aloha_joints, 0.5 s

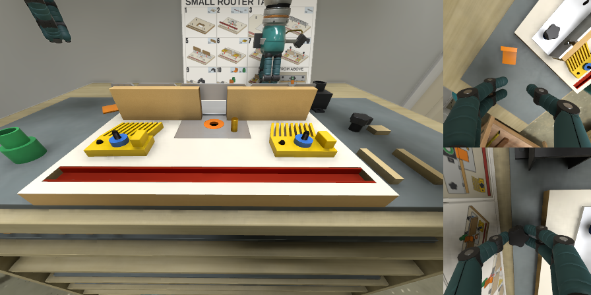R joints 97 31 -63 45 -102 89 32, 651 -128 43, 0 0 -100, -100 -3 0, 23, tips 0 -20 145, 12 19 147, -12 20 147. L joints 103 76 -72 92 -80 93 -102, 530 302 179, -1 1 -100, -79 -61 0, 31, tips 0 24 145, 12 -24 147, -12 -24 147. Torso joints 430. Base. Head 0 38. Camera 189 0 178, 79 0 -62, 0 -100 0
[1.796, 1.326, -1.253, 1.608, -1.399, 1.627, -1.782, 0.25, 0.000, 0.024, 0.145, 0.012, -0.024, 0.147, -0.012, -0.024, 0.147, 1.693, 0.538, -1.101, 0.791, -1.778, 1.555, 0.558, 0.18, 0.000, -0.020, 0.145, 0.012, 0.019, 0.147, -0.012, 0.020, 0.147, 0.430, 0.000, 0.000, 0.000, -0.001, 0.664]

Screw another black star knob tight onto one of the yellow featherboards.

[1.796, 1.326, -1.253, 1.608, -1.398, 1.627, -1.782, 0.25, 0.000, 0.025, 0.145, 0.012, -0.023, 0.147, -0.012, -0.024, 0.147, 1.705, 0.553, -1.097, 0.814, -1.771, 1.575, 0.570, 0.06, 0.000, -0.001, 0.138, 0.012, 0.004, 0.141, -0.012, 0.003, 0.141, 0.430, 0.000, 0.000, 0.000, -0.001, 0.664]
